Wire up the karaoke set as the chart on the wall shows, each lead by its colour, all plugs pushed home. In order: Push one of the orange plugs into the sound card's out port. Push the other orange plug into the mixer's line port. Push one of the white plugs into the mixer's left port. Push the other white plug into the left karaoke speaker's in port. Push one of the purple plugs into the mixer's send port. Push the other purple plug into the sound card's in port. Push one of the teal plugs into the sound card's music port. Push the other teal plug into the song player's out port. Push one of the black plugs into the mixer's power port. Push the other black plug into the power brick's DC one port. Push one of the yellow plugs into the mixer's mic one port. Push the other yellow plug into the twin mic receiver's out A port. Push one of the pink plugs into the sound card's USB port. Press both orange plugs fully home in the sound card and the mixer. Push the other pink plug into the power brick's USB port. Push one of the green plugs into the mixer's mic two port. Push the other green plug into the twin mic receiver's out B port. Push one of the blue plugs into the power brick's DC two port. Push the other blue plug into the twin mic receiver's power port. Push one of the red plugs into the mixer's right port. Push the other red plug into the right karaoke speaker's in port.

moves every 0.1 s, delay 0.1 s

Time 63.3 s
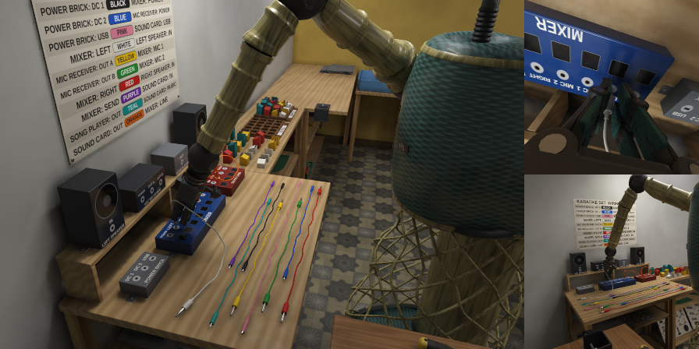C528 R442665499463592511474501404012e525509501

R500508500500500500500
R500510500
R500511500
R500512500
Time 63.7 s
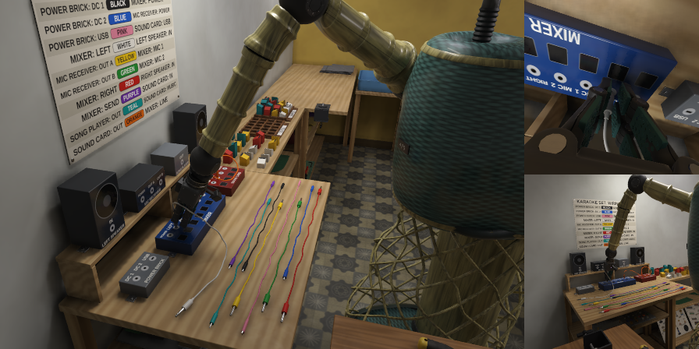C528 R442667499462592511473500404012e525511499

R500511500
R500510500
R500509500
R500509500
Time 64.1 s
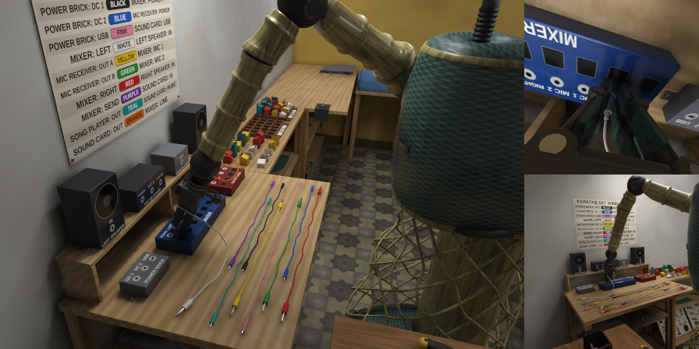C528 R442669499462592511473500404012e525513498

hold
hold
R500504499
R500499499
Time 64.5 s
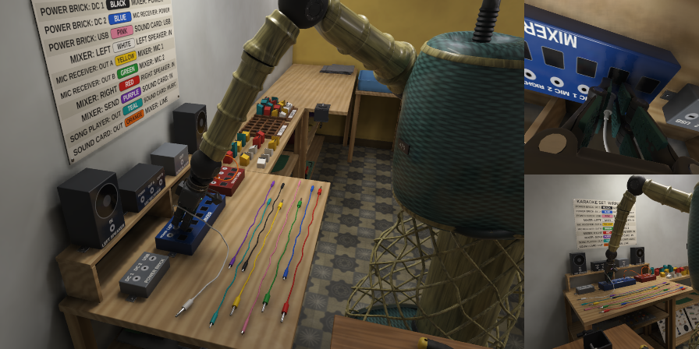C528 R442669499461592511473500404012e525513497

R500498500
Re495497512
hold
hold
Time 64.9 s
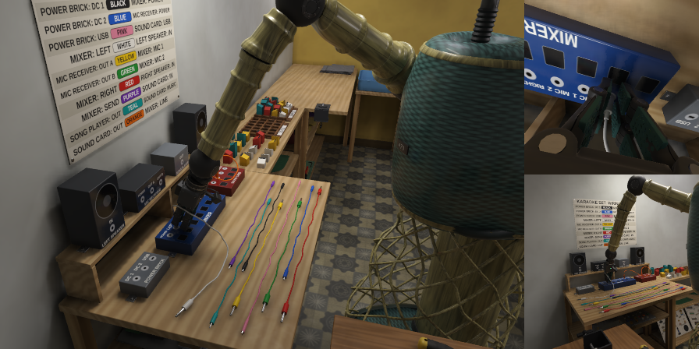C528 R442669499463592511474501404012e524512500

hold
R501499499500500500510
R501499499500500500509
hold
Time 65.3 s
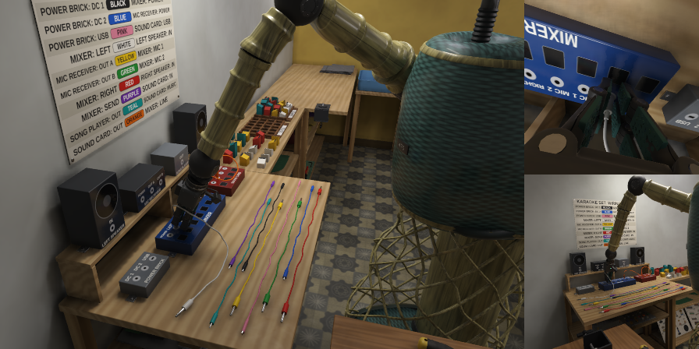C528 R442669499463592510474500404014e523512501

R500500500
hold
hold
hold
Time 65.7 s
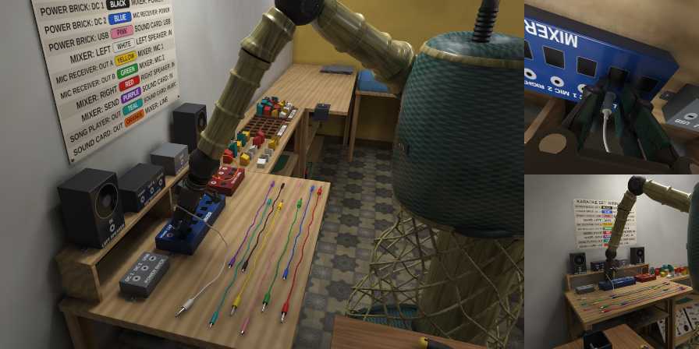C528 R442669499463592510474500404021e523512501

hold
R505488498500500500513
R511476496
R518464493497501500500
R522459490492504500500
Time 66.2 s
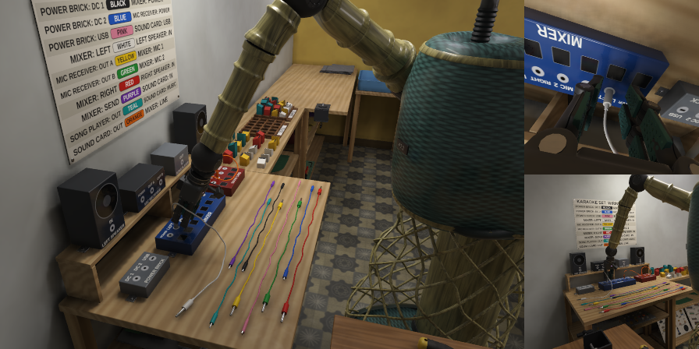C528 R445662498463592510474500404034e526507501

R522463487483510499500
R520473484475514498500
R516482482470516497500
R513487480469517495500
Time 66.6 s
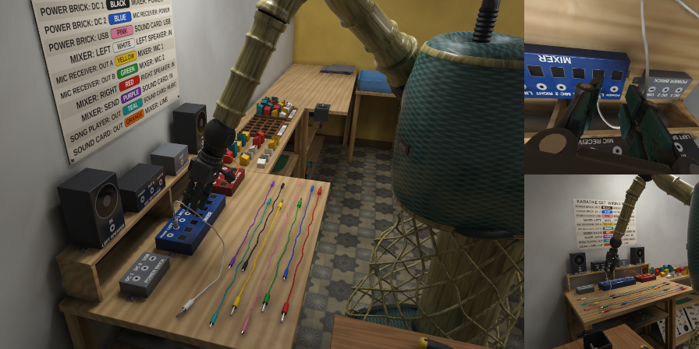C528 R454648492464593490459475412034e531492516

R512492478469518493500
R511496477469518492500
R509498475469517492500
R508500474470517491500
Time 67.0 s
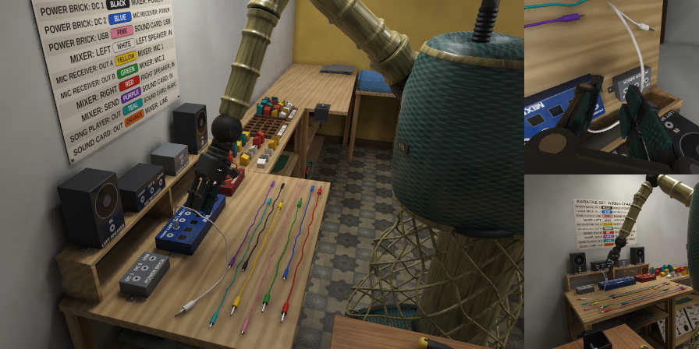C528 R459645482467585459435448444034e522492549

R506502473470518489500
R505503471471518488500
R504505470471518487500e475569560
R503506468472517487500e478573551
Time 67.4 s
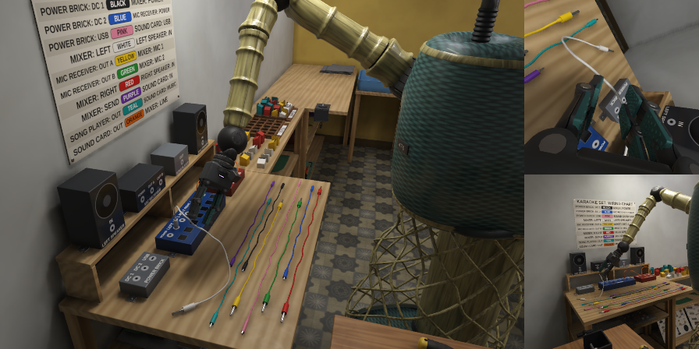C528 R462645470465569436417446487034e511511577

R501508465473517486500
R499509463474518486500
R497512462475518486500
R497516460477518485500
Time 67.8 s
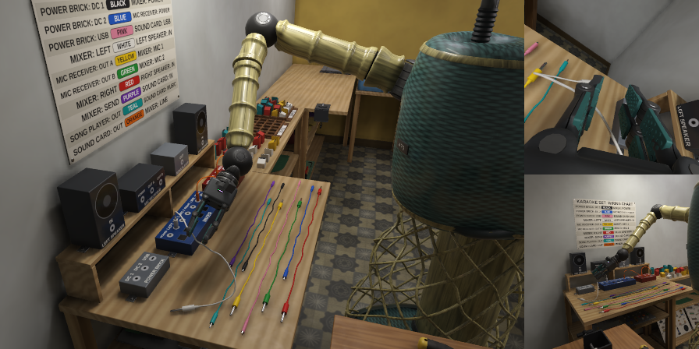C528 R462648457460552424410464522034e502541591

R495522460480517486500e488578492
R494527461483515487500e490571482
R496533469488511491500e494561481
R497536479493506495500e497549483
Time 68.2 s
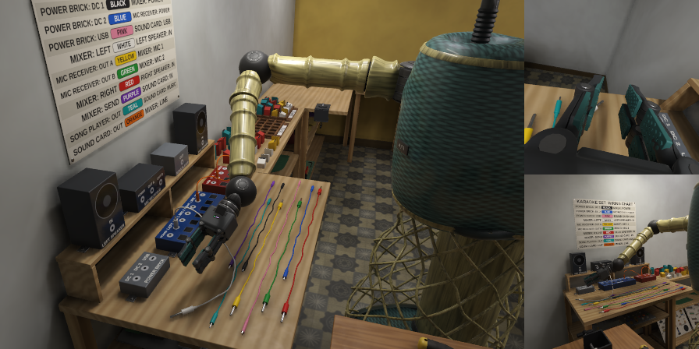C528 R460658438451539422415496552034e497571587

R499533489e500539490
R500527496
R500515499
hold
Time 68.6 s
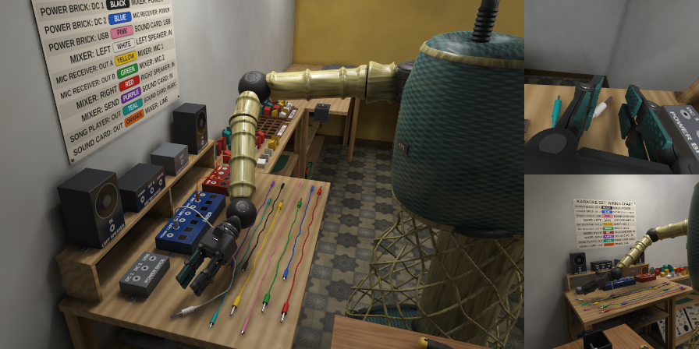C528 R460671434449538423416500555034e496587582

hold
hold
R500501500
R500501500500501500486
R501501497500503500500
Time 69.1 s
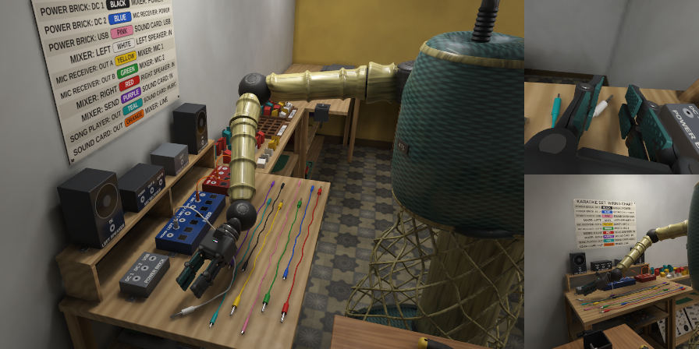C528 R459671434449538423417500555034e496589582

R502503493500506500500
R502504492500509500500
R501504493500512500500
R501504494500514500500
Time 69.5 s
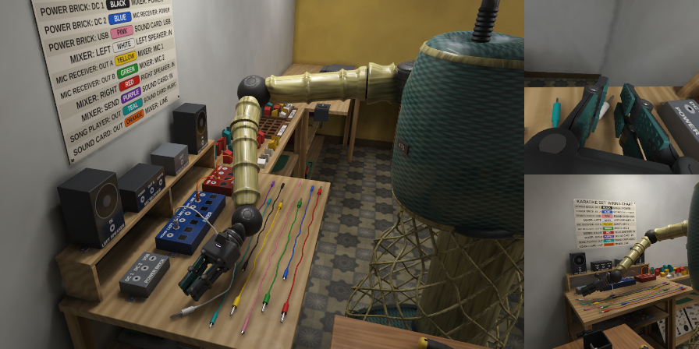C528 R460673432441537428423501563020e496590578

R501504494500515500500
R501504495501515501500
R501505497501515501500
R501506497500514500500
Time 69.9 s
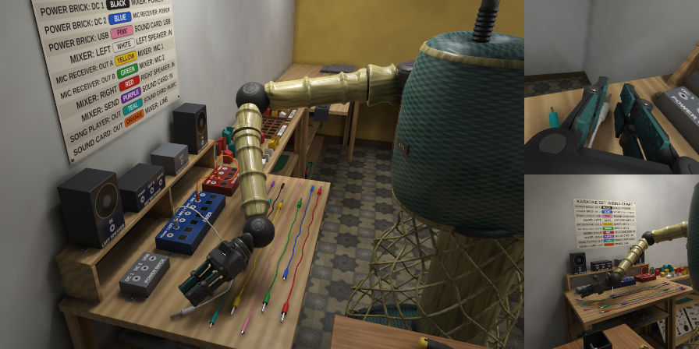C528 R460674430427537442438500578020e495593569

R500507498500513500500
R500508498
R501511498500503500500
R501511499
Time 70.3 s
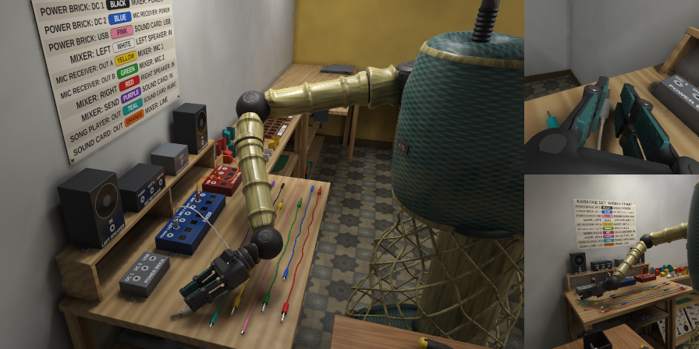C528 R460678429420538453449500586020e495598561

R500508499
R500504500
hold
hold
R500501500500500500490
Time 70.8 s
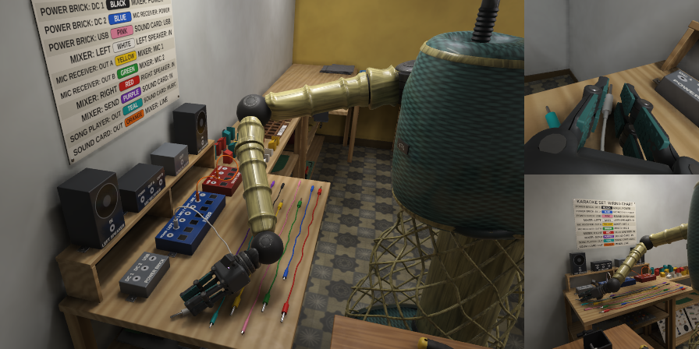C528 R461680429420537454450500587020e496601560

R500501500500500500490
R500501500500500500490
R501501499500500500487
hold
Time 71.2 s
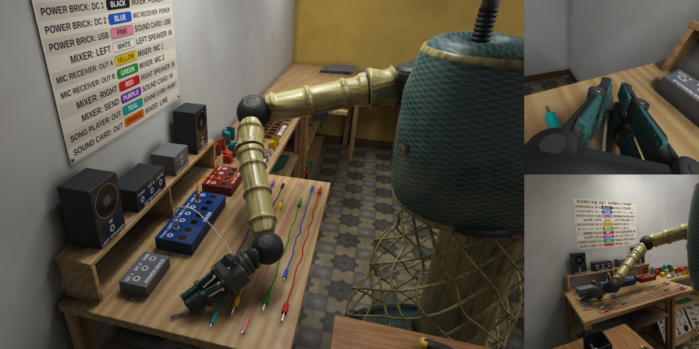C528 R460680429419537454450500587013e496601560

hold
R500501500
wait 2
R500488501e497486501
R499472502500501500500e496478504
R495454505499504500500
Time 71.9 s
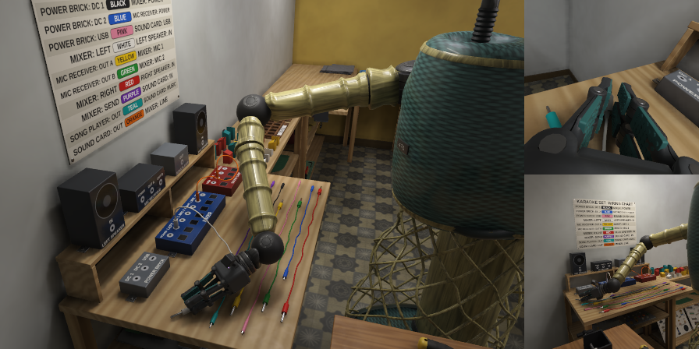C528 R461679429420537453450500587012e495600560

R491446509497508501500
R483444517496515502500
R477447524497521502500
R472458530499527500500
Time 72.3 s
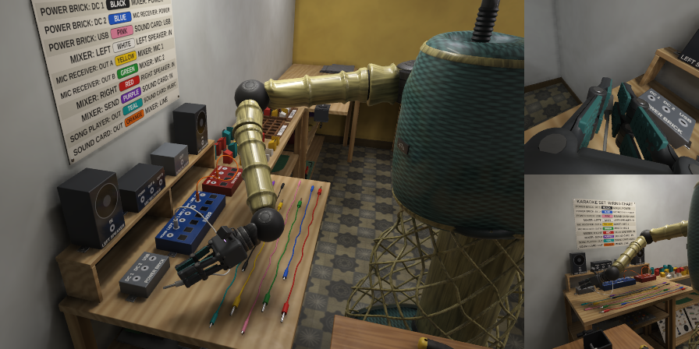C528 R457658433414535462461503592012e494589564

R469469532501531499500
R467480529503533499500
R467489526503532499500
R467495520503526499500
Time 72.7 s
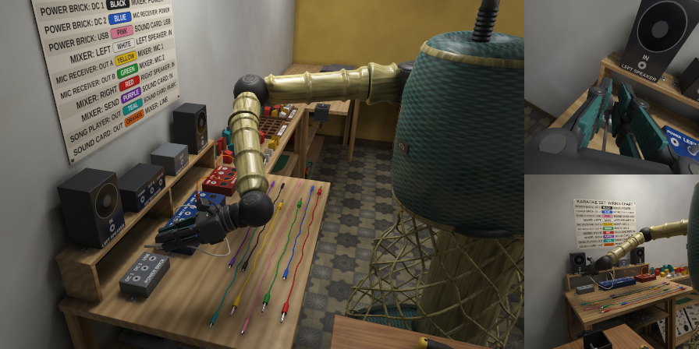C528 R443643446407536501502503600012e493585560

R466497516502517499500
R470498511501509500500
R476499508
R487500503
